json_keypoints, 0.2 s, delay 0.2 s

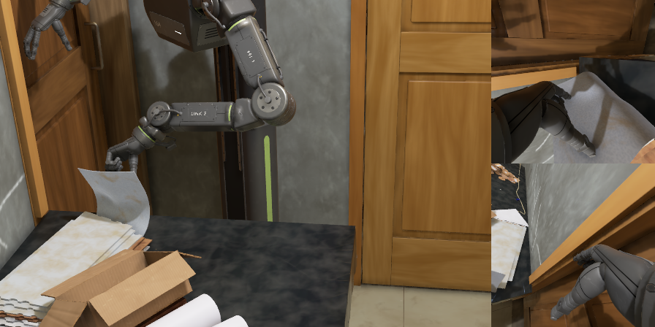R 471 5 1200, 0 0 -100, 100 0 0, 81, tips 13 -10 103, 18 89 104, 3 90 105, -11 90 102, -24 88 86. L 424 207 893, 58 43 -69, -50 86 10, 60, tips 13 11 103, 12 -88 104, 5 -36 63, -8 -33 55, -18 -33 50. Camera 1120 1870 1791, -49 -75 -44, -82 57 -5
{"right": {"points": [471.2, 5.0, 1319.5, 420.7, 4.8, 1199.6, 521.3, 4.8, 1199.4], "thumb": [12.5, -10.3, 103.3], "index": [17.8, 89.0, 104.3], "middle": [3.3, 89.6, 105.3], "ring": [-10.6, 89.9, 102.2], "little": [-23.7, 87.8, 85.8]}, "left": {"points": [353.8, 156.1, 975.9, 403.6, 241.7, 897.2, 444.1, 172.8, 888.8], "thumb": [12.6, 10.6, 103.2], "index": [12.4, -88.5, 104.0], "middle": [4.7, -36.2, 62.6], "ring": [-7.9, -33.4, 55.5], "little": [-18.2, -32.8, 50.1]}}

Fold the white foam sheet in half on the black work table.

{"right": {"points": [470.9, 4.9, 1319.6, 420.5, 4.8, 1199.6, 521.1, 4.8, 1199.5]}, "left": {"points": [349.1, 159.7, 955.6, 396.7, 241.6, 871.7, 437.7, 172.7, 866.1], "thumb": [12.6, 10.8, 103.3], "index": [12.3, -89.2, 104.0], "middle": [4.7, -36.2, 62.7], "ring": [-8.0, -33.3, 55.5], "little": [-18.1, -32.8, 50.2]}}
